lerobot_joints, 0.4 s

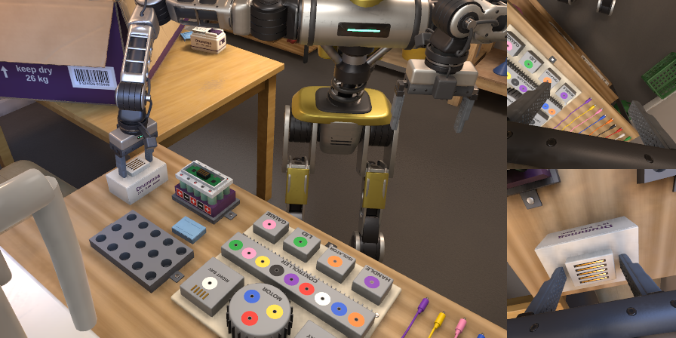R joints 80 103 -104 106 -102 71 -49, 248 -543 73, -8 -12 -99, 83 -56 0, 75. L joints 111 33 -89 105 110 -97 74, 392 99 322, 0 0 -100, 0 100 0, 110. Torso joints 420. Base. Camera 1165 -178 797, -79 -5 -62, -8 100 1
{"right_j1.pos": 80.0, "right_j2.pos": 103.3, "right_j3.pos": -104.5, "right_j4.pos": 106.4, "right_j5.pos": -101.8, "right_j6.pos": 71.2, "right_j7.pos": -49.5, "right_grip.pos": 68, "left_j1.pos": 110.8, "left_j2.pos": 32.9, "left_j3.pos": -88.7, "left_j4.pos": 105.1, "left_j5.pos": 110.3, "left_j6.pos": -97.4, "left_j7.pos": 73.8, "left_grip.pos": 100, "t1.pos": 420.2, "forward.pos": 0.0, "left.pos": 0.0, "turn_left.pos": 0.0}

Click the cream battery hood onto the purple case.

{"right_j1.pos": 79.9, "right_j2.pos": 103.2, "right_j3.pos": -104.5, "right_j4.pos": 106.3, "right_j5.pos": -101.8, "right_j6.pos": 71.1, "right_j7.pos": -49.5, "right_grip.pos": 45, "left_j1.pos": 110.8, "left_j2.pos": 32.9, "left_j3.pos": -88.7, "left_j4.pos": 105.1, "left_j5.pos": 110.3, "left_j6.pos": -97.4, "left_j7.pos": 73.8, "left_grip.pos": 100, "t1.pos": 420.2, "forward.pos": 0.0, "left.pos": 0.0, "turn_left.pos": 0.0}
